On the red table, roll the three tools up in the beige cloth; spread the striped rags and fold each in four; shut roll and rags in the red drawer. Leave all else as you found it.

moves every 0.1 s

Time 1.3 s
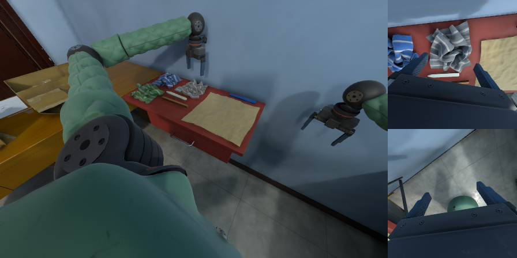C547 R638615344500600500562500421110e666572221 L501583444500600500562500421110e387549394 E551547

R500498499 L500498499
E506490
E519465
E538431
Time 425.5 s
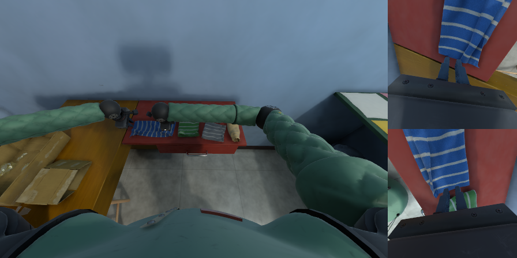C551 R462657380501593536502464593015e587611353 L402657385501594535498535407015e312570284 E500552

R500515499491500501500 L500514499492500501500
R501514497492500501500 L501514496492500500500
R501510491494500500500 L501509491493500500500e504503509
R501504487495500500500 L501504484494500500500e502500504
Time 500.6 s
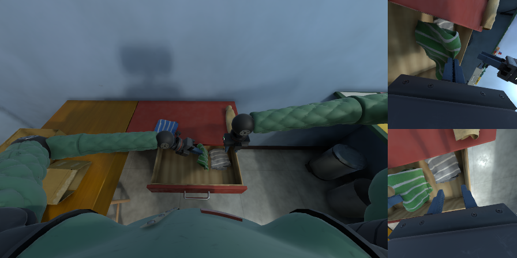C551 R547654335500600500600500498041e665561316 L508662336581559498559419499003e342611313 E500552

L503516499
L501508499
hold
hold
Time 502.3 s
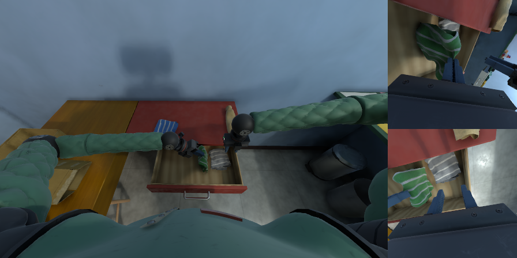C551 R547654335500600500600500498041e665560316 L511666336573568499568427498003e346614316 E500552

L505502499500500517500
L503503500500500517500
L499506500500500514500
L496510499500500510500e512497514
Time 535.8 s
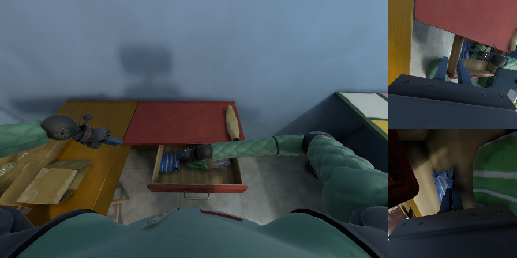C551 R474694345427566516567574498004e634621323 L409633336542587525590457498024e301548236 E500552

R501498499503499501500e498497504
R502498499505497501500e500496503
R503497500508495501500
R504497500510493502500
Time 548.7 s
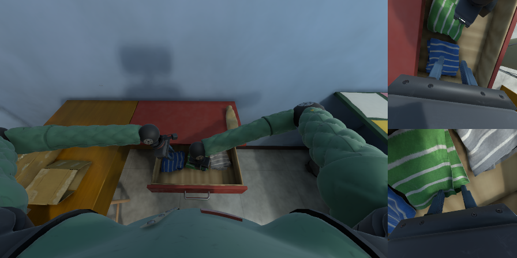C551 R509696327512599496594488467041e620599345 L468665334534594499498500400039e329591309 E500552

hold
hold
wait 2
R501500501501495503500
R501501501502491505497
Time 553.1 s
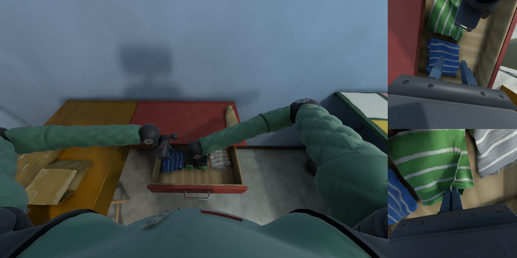C551 R506694328511599498598488482003e616597348 L468665334534594499498500400039e329591309 E500552

R503494499501496506500
R504495499501495507500e516494494
R505496499501496509500e521494491
R505497498501496511500e525496487
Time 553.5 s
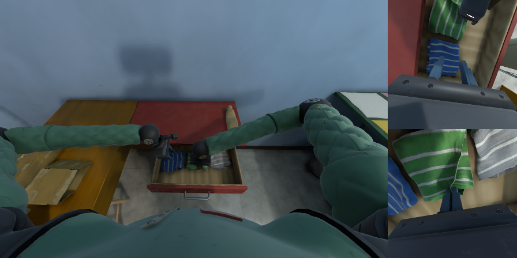C551 R508692328500600500599500488003e623595345 L468665334534594499498500400039e329591309 E500552

R506498498501497512500e528498483
R505499497501497512500
R505499498500498511500
R505499498500498509500
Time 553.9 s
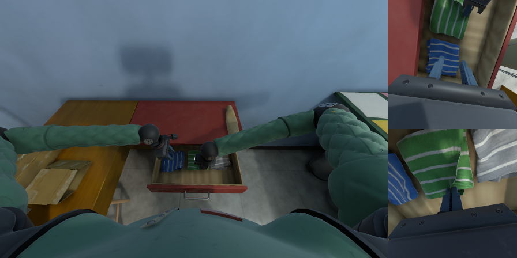C551 R509692328484599501598516492003e634594338 L468665334534594499498500400039e329591309 E500552

R504498499500499507500
R501499498500499504500
R501499499
R500499499
hold
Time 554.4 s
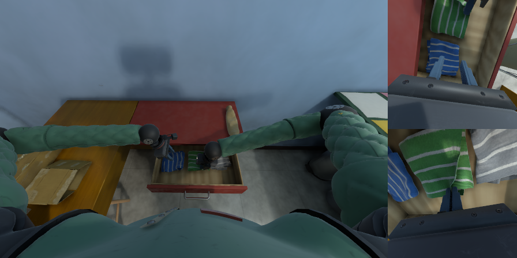C551 R510692327479598500598521493003e639594334 L468665334534594499498500400039e329591309 E500552

hold
hold
hold
R500500499
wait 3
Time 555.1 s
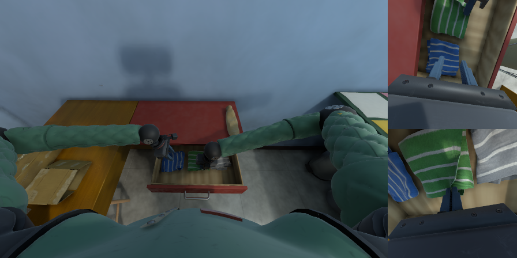C551 R510692327480598500598520493003e639594334 L468665334534594499498500400039e329591309 E500552

R501499499500500503500
R501500499500500506500
R502501499501500510500
R502501500501500512500
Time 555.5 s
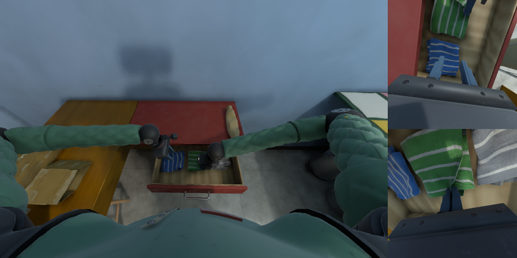C551 R510693327470595501595530493003e643595330 L468665334534594499498500400039e329591309 E500552

R502501500500500513500e520499482
R501501500500500514500
R501500500500500514500
R501500499500500513500
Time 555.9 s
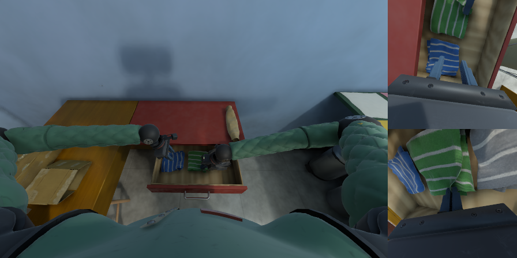C551 R510693328452588501588548493003e651596322 L468665334534594499498500400039e329591309 E500552

R502500499500500510500
R502500499501500508512
hold
hold
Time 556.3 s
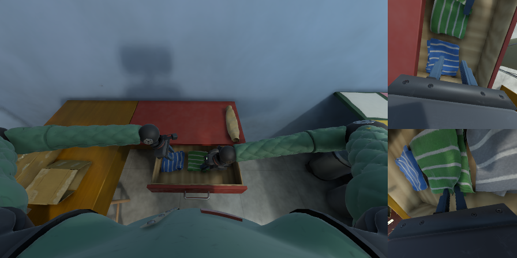C551 R511694328444583502583556494015e655597316 L468665334533594499498500400039e329591309 E500552

hold
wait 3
R503498499
R507496499500500500503
R511492499
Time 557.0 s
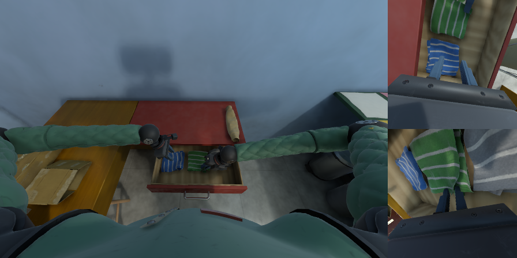C551 R513693328444583502583556494015e656596315 L468665334533594499498500400039e329591309 E500552

R514490499499500498505e508484500
R515488499499501494500e504483504
R515487499500501491503e501482508
R515487498500501489500e498485509
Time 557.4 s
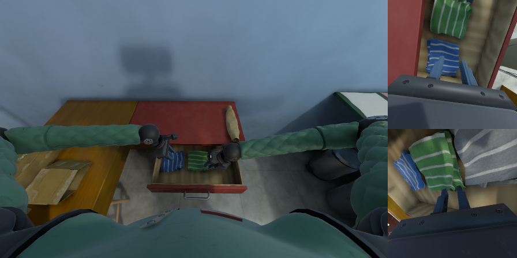C551 R519688328452588502587548492023e659590315 L468665334533594499498500400039e329591309 E500552

R515487498499501487503
R516487498499501486500
R517488498499502485504
R518490498499502484500
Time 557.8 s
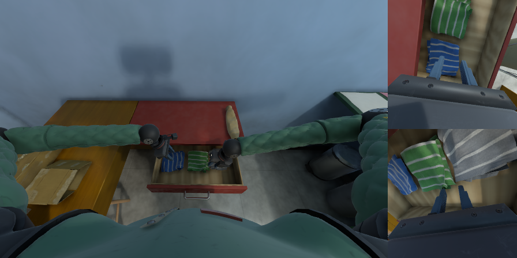C551 R526683327471596501595529489030e658584319 L468665334533594499498500400039e329591309 E500552

R518492498499502484504
R518495498500503483500
R517499498500503483500e483496519
R513502499500503486500e484497518
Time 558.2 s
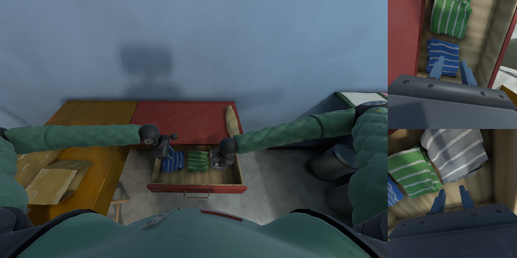C551 R533682326493600501599507485034e654582325 L468665334533594499498500400039e329591309 E500552

R509503499500502490500e487498514
hold
R502500499500500498503
hold
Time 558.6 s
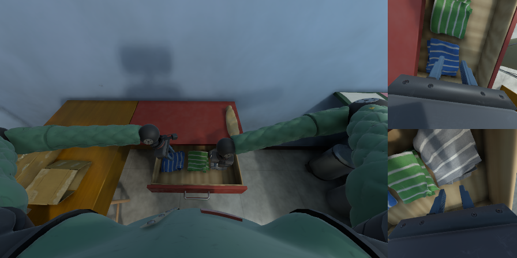C551 R535684326500600501599500484037e651581328 L468665334533594499498500400039e329591309 E500552

hold
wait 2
R501502498500499500500
R501507498500498500496
R501512498500496500500
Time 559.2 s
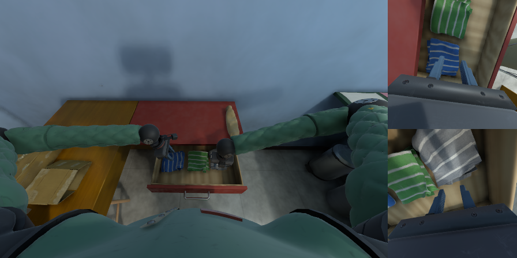C551 R535685326500600501599500485036e651582328 L468665334533594499498500400039e329591309 E500552

R502515498500495500495
R502516498500494500500
R502516498500494500500
R501516498e495506503
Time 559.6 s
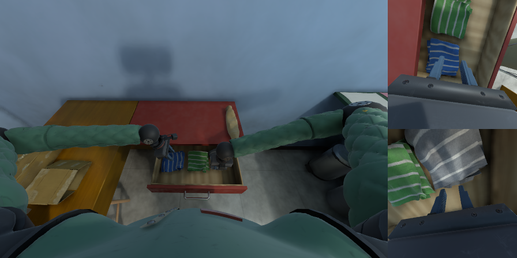C551 R535692325500600500600500494031e649585328 L468665334533594499498500400039e329591309 E500552

R500516499e494507503
R500513500
R500509499
R500504499
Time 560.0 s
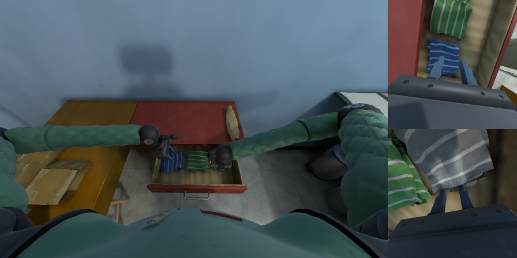C551 R535698325500600500600500494031e648588329 L468665334533594499498500400039e329591309 E500552

R500501499
hold
hold
R501500499500500501500
R501501499500500505500
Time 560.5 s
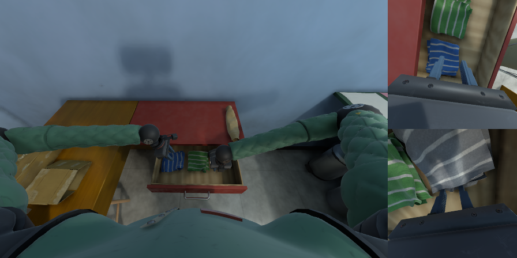C551 R535698325500600500600500494031e648588328 L468665334534594499498500400039e329591309 E500552

R501501499500500509500
R501501499
R501502499500500503500
R500502500
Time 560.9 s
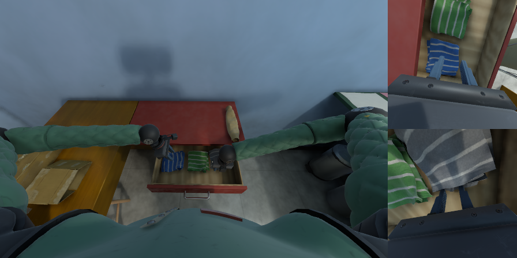C551 R535698326492600501600508494031e652588325 L468665335533594499498500400039e329591309 E500552

R500502500500499501505
R501501500500498500500
R503501500500497499511
R504501500500496499500
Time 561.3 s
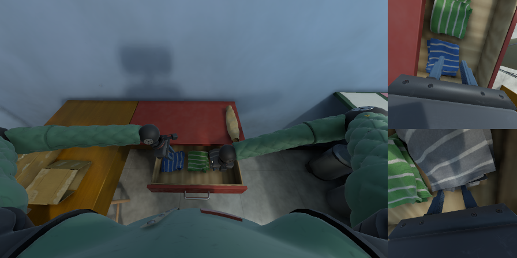C551 R536698326493600500600507497041e652587325 L468665335534594499498500400039e329591309 E500552

R504501500500495499506
R504501500500494499500
R504501500500494499505
R504501501500495500500
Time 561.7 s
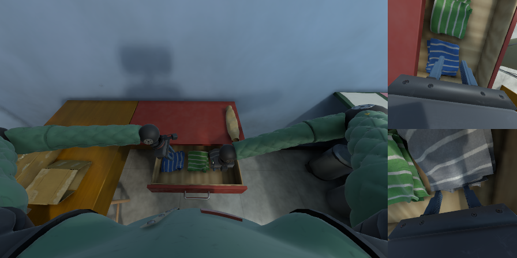C551 R537698326495600500600505505052e652586326 L468665334533594499498500400039e329591309 E500552

R503501501500496500500
R502501500
hold
R501501499
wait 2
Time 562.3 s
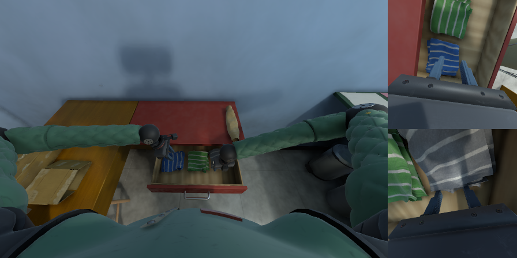C551 R538698326495600500600505508052e652585326 L468665334533594499498500400039e329591309 E500552

R501493499 L503492502501503502503
R501485499 L505485506502506504507
R501476500 L510478512503510506500
R501470500500501500503e504482502 L513477516504513507500
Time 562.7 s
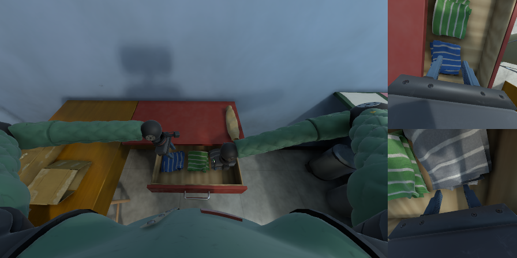C551 R538693326495600500600505508052e654583325 L470660337529596499490502401046e332589315 E500552

R502468500500501499500 L514478519505515506500
R502469500500501498504 L515480521505515505505
R504471501500502498500 L516481523505515505500
R505473502500502498500 L517483525505516505503
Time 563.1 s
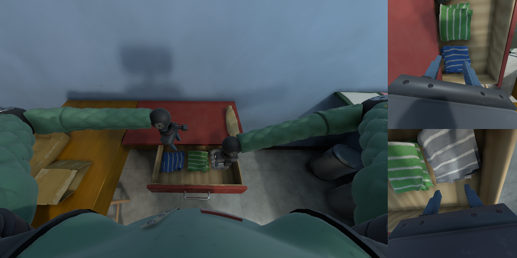C551 R539680327497600500600503506056e656575324 L476652346521598501468507405051e341585327 E500552

R506475503500502499500 L518485526505516505500
R506476503500502499505e505484499 L518488526505515505503e525488528
R507478503500502498500 L520490527506516504500e528488528
R507479504 L522492528505516504503
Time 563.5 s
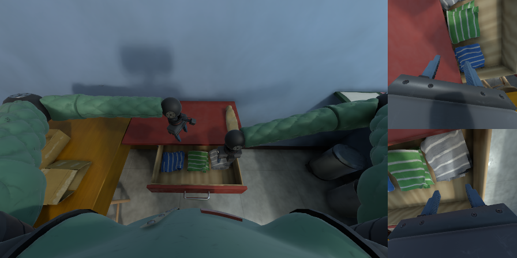C551 R541670328499600500600501503061e658569323 L484647357515599504447511416057e352579339 E500552

R507481505500501499500 L526493530505515504500
R508482507500502500505 L529493531504514504503
R508482509 L531493532504515504500
R509484510500501500500 L531494531504514503500
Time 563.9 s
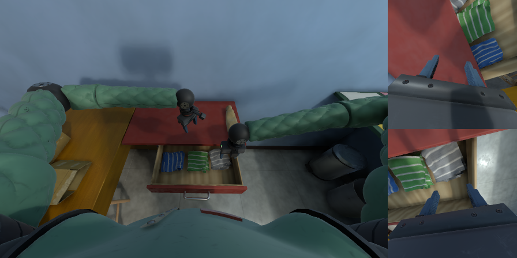C551 R545663331499600500600501501066e662564319 L496645370510599506429512430063e366576350 E500552

R509484511 L532495531504513503500
R509486511500501499505 L532496530504512503505e538493522
R509487512500502499500 L533495530504513503500e542491522
R509488513 L533496530504513503503
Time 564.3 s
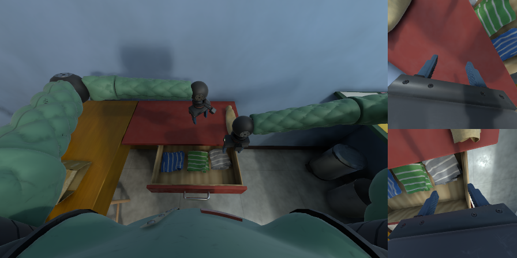C551 R549658336500600500600500500071e665559315 L510643383507599510417511446068e382572359 E500552

R509489513501501500500 L533497529503512503500
R509490513501501500504e504491495 L534497530503513502500
R508491513500501500500 L534497529504513502500
R507492513500501500500 L533499529504512503505
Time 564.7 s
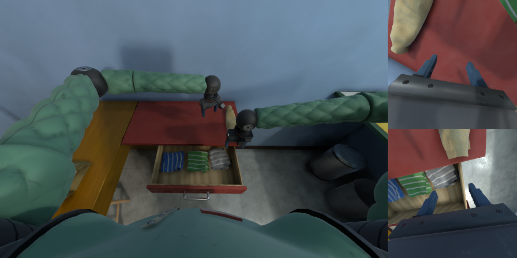C551 R553654342500600500600500498075e667556312 L524643395505599513408510463071e398570365 E500552

R507493513 L533501528503511503500
R508493514500500500504 L534501528503511503500
R508493515 L534503528503511503500
R507493515 L534504528503510503505
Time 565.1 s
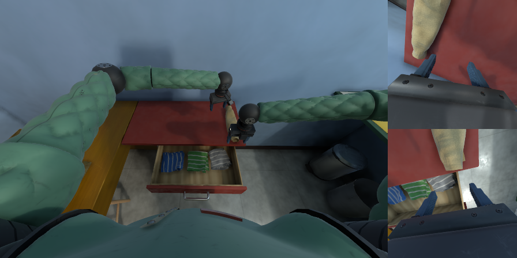C551 R556652348499600500600501498079e668554310 L538644407502599516403506478076e416569369 E500552

R506494515 L534505527503510503500e548503505
R506495515500500500504 L534506526503510503500e550501504
R506496516e498495503 L534508526503510503500
R506496516e498495503 L533508525503510502503
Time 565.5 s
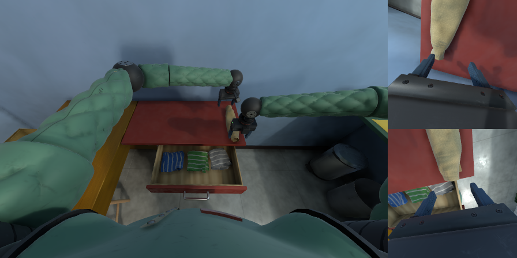C551 R559650354499600499600501498083e669552309 L553647419500598519400501493081e434568370 E500552

R504496514 L527506520502508502500
R503498508 L518504514502506501500
R501498504 L509502507
L501500502501501500500
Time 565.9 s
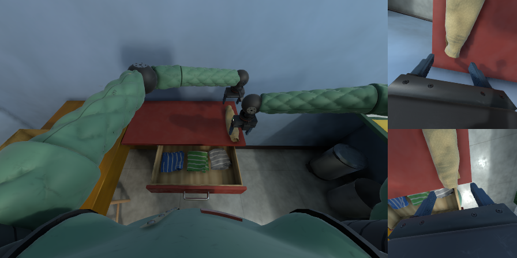C551 R561650359499600499600501498083e668551309 L562650425500598521400500502084e445570369 E500552

R498499499 L499498499
hold
hold
hold
R499498499
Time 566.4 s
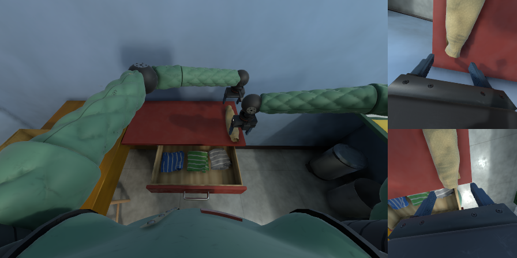C551 R561650359499600500600501498083e668551309 L562650425500598521400499502084e446570369 E500552

R498498499 L498498499
L497498499
hold
hold
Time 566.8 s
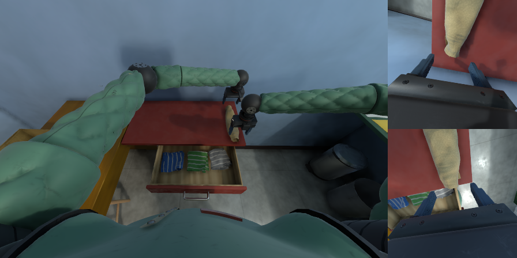C551 R560650359499600500600501498083e668551310 L562650425500598521400499502084e445570369 E500552

hold
R499503499 L500502499
R498508499 L500507498500500500497
R497514499 L500513498
R497518499501500500497 L500517498
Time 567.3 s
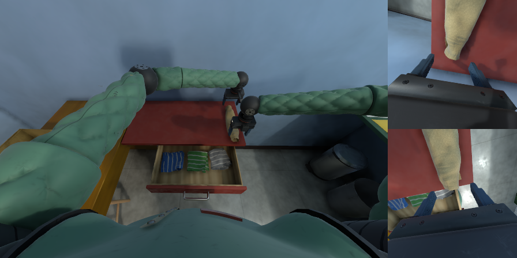C551 R560653359499600499600501498083e667553311 L562653425500598521400499502083e446572369 E500552

R498520499 L500519498
R499520499 L500518498500500499497
R499520500e493510508 L499518499
R498520499500500500496e493507509 L499518499
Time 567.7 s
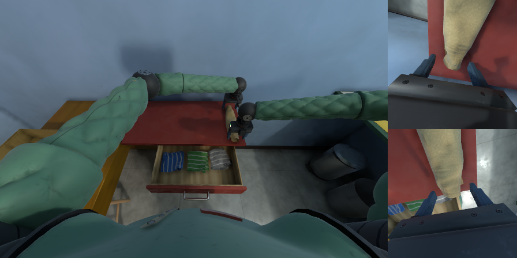C551 R560662359499600500600501498080e666557313 L562662425500598521400500502078e447577368 E500552

R498516499e493507508 L499515498
R499511499e495508505 L499510499
R500505499 L499504499
hold
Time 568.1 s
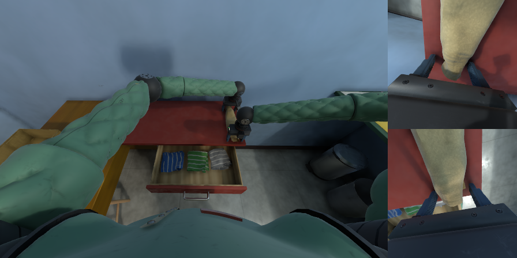C552 R560668359499600500600501498076e665559314 L562667425500598521400500502078e448580367 E500552

hold
hold
R499499499500500499488 L499498499500500500486
R499499500
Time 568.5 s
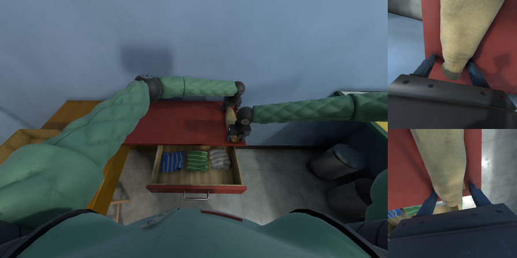C551 R560668359500600500600500498076e665559314 L562667425500598521400500502076e448580367 E500552

L499498498
hold
hold
R499498499500500500488 L499498499500500500488
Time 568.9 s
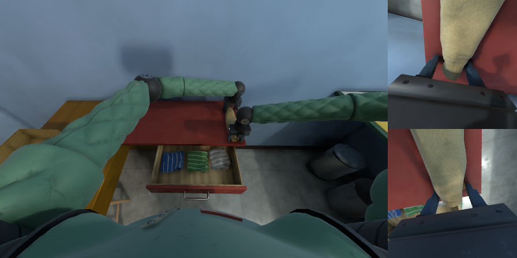C551 R560668359500600500600500498054e664559314 L562667424500598520400500502054e448580367 E500552

hold
R499498500500500500490 L499499499500500500488
R499499500500500500490 L499499498
R499499500500500500497
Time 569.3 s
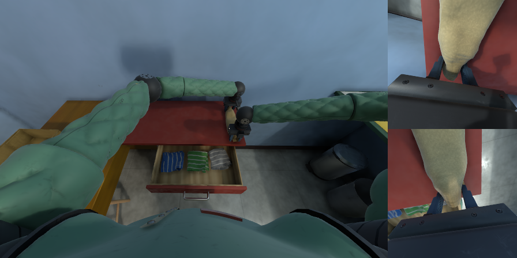C551 R560668360500600500600500498039e664559314 L562667424500598520400500502040e448580367 E500552

hold
R499498499500500500490 L499498499501500500490
hold
L499498498500500500497
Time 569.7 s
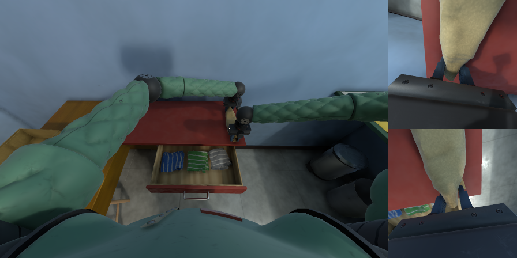C551 R560668360500600500600500498029e664559314 L562667424500598521400500502027e448580367 E500552

hold
L499498499
R499499499500500500490 L499498499500500500490
hold
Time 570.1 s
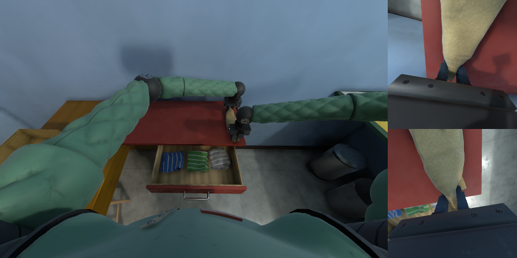C551 R560668360499600500600501498019e664559314 L562667424500598521400500502017e448580367 E500552

R499498500500500500497
hold
hold
hold
R499499499500500500496 L499498499500500500496
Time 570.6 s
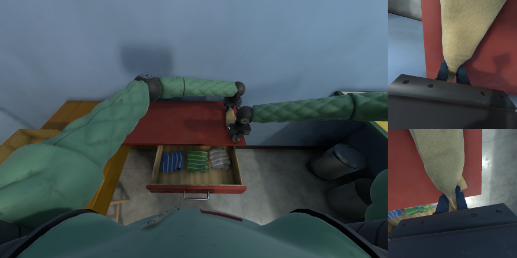C551 R560668360499600500600501498016e664559315 L562667424500598521400500502017e448580367 E500552

hold
R500499499500500500497
L499499499500500499496
R499498499501500499497
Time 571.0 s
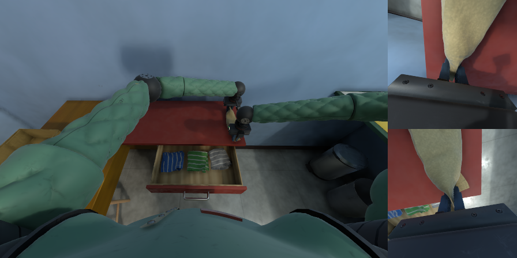C551 R560668360499600500600501498009e664559314 L562667424500598520400500502012e447580367 E500552

L499499499501500500497
R499499499500500500500
L500499499500500500497
R499499499500500500497
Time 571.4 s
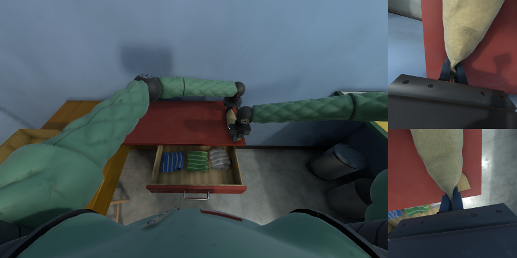C551 R560668360499600500600501498005e664559315 L562667424500598521400500502010e448580367 E500552

hold
hold
R499498498500500500505
hold
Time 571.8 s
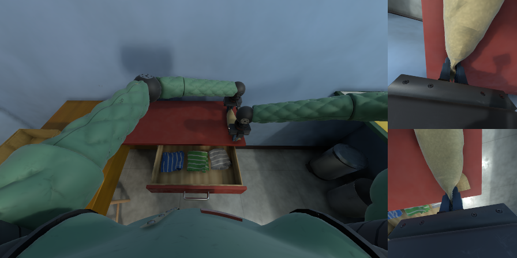C551 R560668360500600500600500498004e664559315 L562667424500598521400500502010e448580367 E500552

R500499499
hold
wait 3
R499498499 L499498499
R499497499
